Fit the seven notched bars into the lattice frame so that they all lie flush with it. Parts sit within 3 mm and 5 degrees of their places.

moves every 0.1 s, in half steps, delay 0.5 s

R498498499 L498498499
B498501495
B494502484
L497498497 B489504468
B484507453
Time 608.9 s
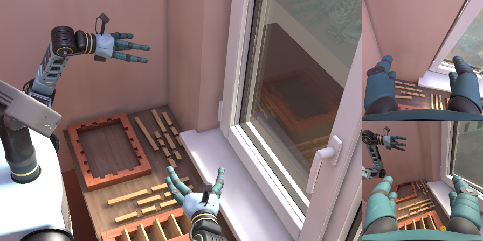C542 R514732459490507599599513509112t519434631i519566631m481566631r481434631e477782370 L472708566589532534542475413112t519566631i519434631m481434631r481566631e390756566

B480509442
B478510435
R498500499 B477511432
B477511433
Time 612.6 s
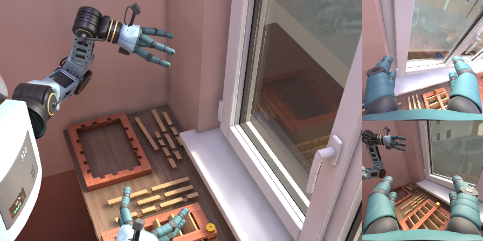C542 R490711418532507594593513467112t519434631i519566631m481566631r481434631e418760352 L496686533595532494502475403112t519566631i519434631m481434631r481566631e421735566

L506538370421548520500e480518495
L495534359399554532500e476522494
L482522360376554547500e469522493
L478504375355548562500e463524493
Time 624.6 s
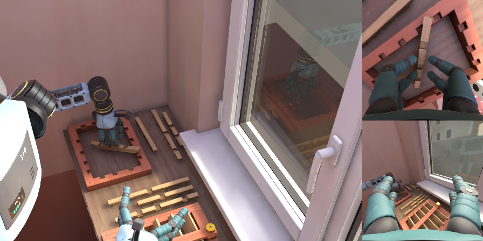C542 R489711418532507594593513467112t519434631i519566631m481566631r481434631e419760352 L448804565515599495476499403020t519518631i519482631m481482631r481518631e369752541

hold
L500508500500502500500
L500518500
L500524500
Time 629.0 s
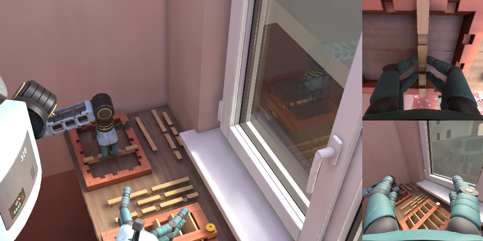C542 R489711418532507594593513467112t519434631i519566631m481566631r481434631e419760352 L444810553499600501536502407009t519512630i519487631m481487631r481512630e372763528

L498512500501500498500
L498510499
L498508499
hold
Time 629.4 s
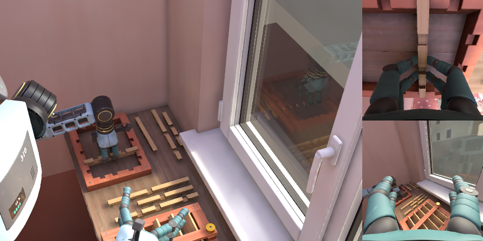C542 R489711418532507594593513467112t519434631i519566631m481566631r481434631e419760352 L444812553499600501536502407009t519512630i519487631m481487631r481512630e372763527

hold
hold
L498502500t500485493i500526486m500526486r500476487e497496505
L498498500t500499500i500499500m500499500r500499500
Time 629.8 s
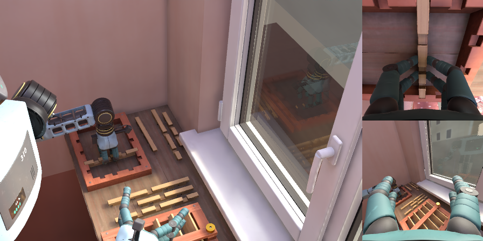C542 R489711418532507594593513467112t519434631i519566631m481566631r481434631e419760352 L444814553500600502536502407009t519512630i519487631m481487631r481512630e372764526

L498496500t500502500i500498500m500498500r500502500
L498496500t500502500i500498500m500498500r500502500
L498494500
L498488499
L501468496500508500500
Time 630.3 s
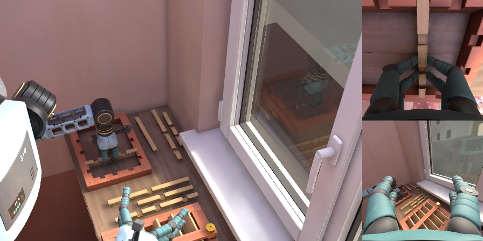C542 R489711418532507594593513467112t519434631i519566631m481566631r481434631e419760352 L444814553500600502536502407009t519512630i519487631m481487631r481512630e372763527

L504452484500522500500
L523452453500548500500
L539464420498572500500t500501500i500499500m500499500r500502500
L556478388498588500500t500502501i500498500
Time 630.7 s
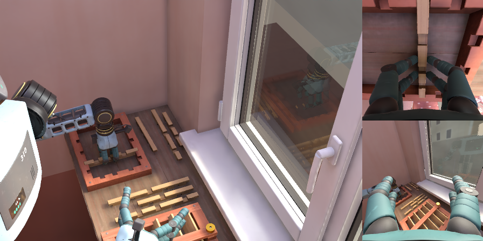C542 R489711418532507594593513467112t519434631i519566631m481566631r481434631e419760352 L444814553500600502536502407015t519515630i519484631m481484631r481515631e372763527

L564488372498590499500t500502501m500498500e560500557
L568494365498590499500e582510553
L570498362496588501500t500501500r500501500e605516545
L569498360496588501500e623522528
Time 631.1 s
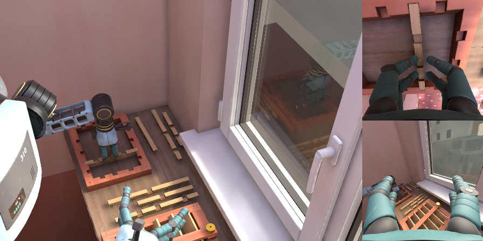C542 R489711418532507594593513467112t519434631i519566631m481566631r481434631e419760352 L445807550500600502524502403015t519515630i519484631m481484631r481515631e372762530

L568500363496588501500e631524512
L564504372498590500500
L556510388498588500500
L540522422498572499500
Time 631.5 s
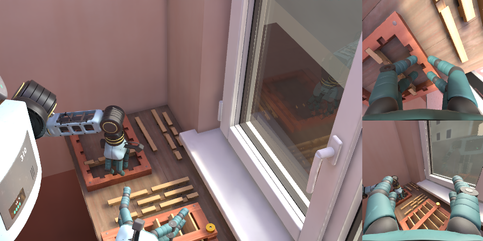C542 R489711418532507594593513467112t519434631i519566631m481566631r481434631e419760352 L456805529501600502472502404018t519517631i519482631m481482631r481517631e381762539

L521532455496550499500
L508528482498528499500
L502516493498512499500
hold
